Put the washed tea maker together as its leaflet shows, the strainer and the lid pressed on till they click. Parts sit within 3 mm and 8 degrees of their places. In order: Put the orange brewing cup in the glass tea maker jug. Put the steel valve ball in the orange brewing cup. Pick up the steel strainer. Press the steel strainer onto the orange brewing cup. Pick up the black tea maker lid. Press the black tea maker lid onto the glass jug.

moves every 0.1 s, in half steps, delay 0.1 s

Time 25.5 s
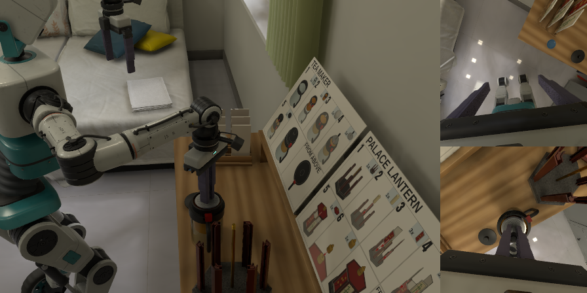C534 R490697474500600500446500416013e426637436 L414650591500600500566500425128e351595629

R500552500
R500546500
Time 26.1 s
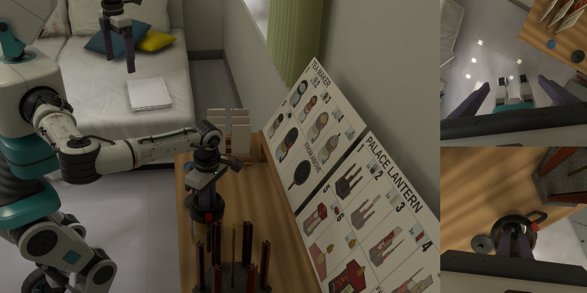C534 R490712474500600500446500416013e426636436 L415650591500600500566500425128e351595629

hold
R500512500
R500518500
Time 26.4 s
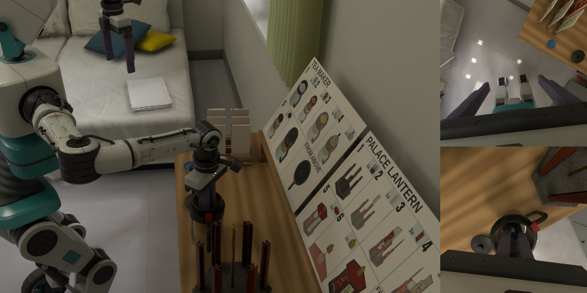C534 R490712474500600500446500416013e426636436 L414650591500600500566500425128e351595629

R500524500
R500530500
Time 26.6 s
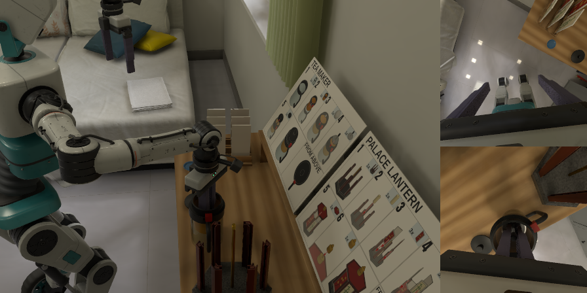C534 R490712474501600500446501416013e426636436 L414650591500600500566500425128e351595629

R500528500
hold
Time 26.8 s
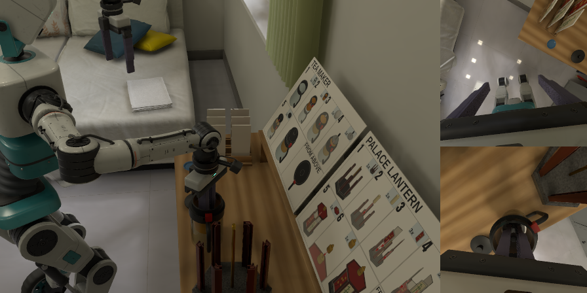C534 R490713474501600500446501416013e426636436 L414650591500600500566500425128e351595629

hold
R500516500
R500508500
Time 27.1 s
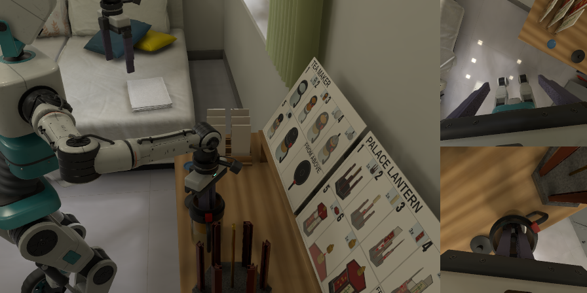C534 R490713474501600500446501416013e426636436 L414650591500600500566500425128e351595629

R500500500
R500494500
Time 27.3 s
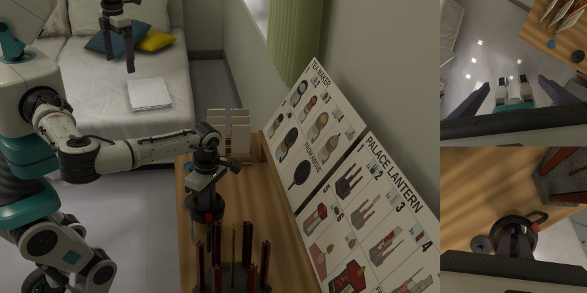C534 R490713474500600500446500416013e426636436 L415650591500600500566500425128e351595629

R500492500
hold
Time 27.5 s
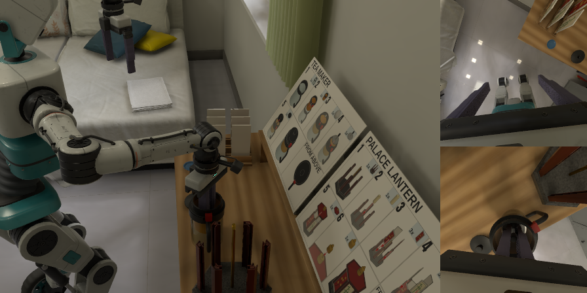C534 R490712473500600500446500416013e426636436 L415650591500600500566500425128e351595629

hold
hold
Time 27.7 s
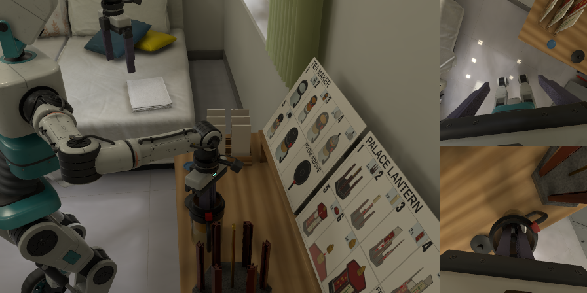C534 R490712474500600500446500416013e426636436 L415650591500600500566500425128e351595629

R500504500
R500506500500500500512
R500504500
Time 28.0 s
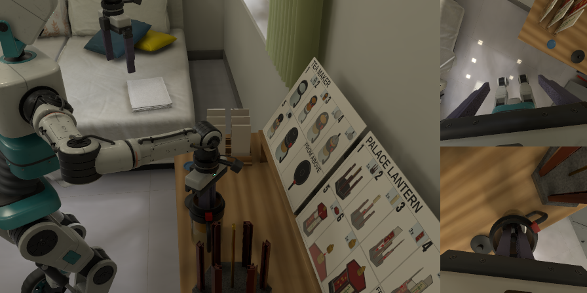C534 R490712473500600500446500416013e426636436 L415650591500600500566500425128e351595629

R500502500
hold
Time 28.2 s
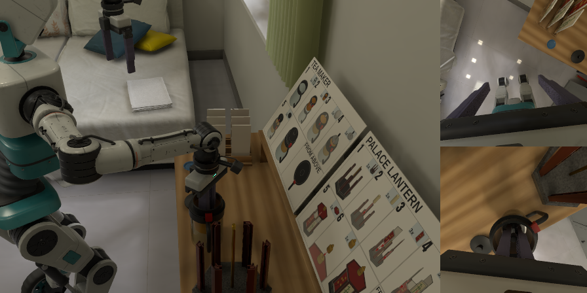C534 R490713474500600500446500416013e426636436 L415650591500600500566500425128e351595629

hold
hold
R500474500
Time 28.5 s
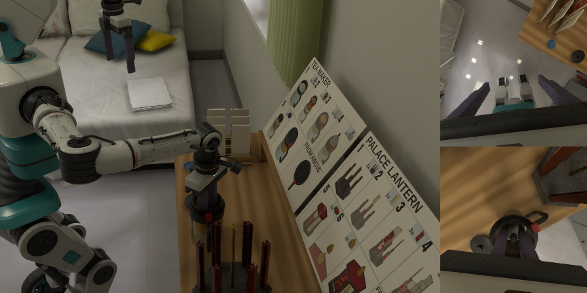C534 R490713474500600500446500416025e426636436 L415650591500600500566500425128e351595629

R500446500
R500426500
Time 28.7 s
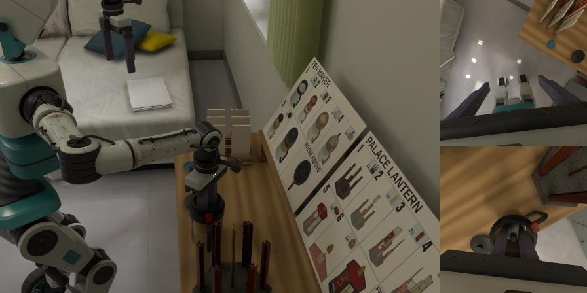C534 R490710474500600500446500416025e426636436 L415650591500600500566500425128e351595629

R501420502
R498432509
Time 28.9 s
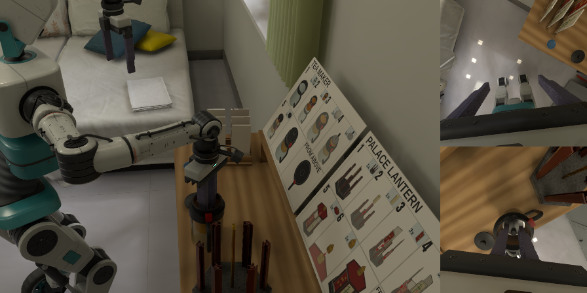C534 R490700474500600500446501416025e425636436 L415650591500600500566500425128e351595629

R493454522
R488478551
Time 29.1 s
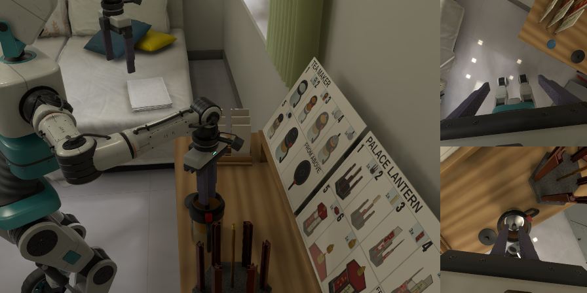C534 R490694474500600501446501416025e426636436 L415650591500600500566500425128e351595629

R482498575500500500525
R480516588
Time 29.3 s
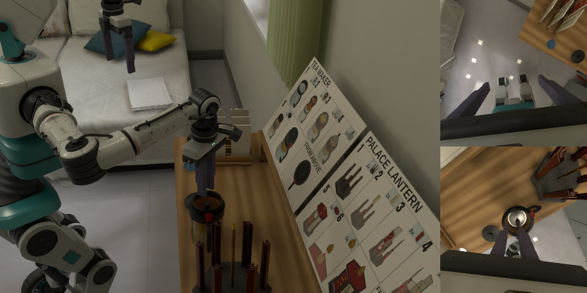C534 R489691479500600501446500416025e428637437 L415650591500600500566500425128e351595629

R479528592
R480538590
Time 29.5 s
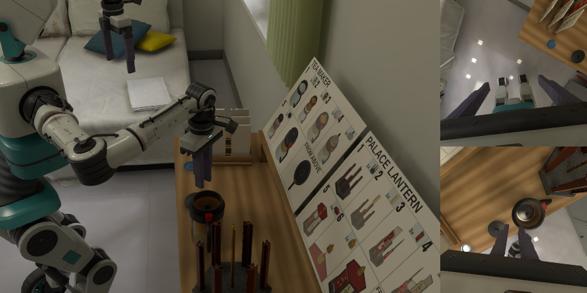C534 R487693489500600500446500416025e432639439 L415650591500600500566500425128e351595629

R481548584
R485562568
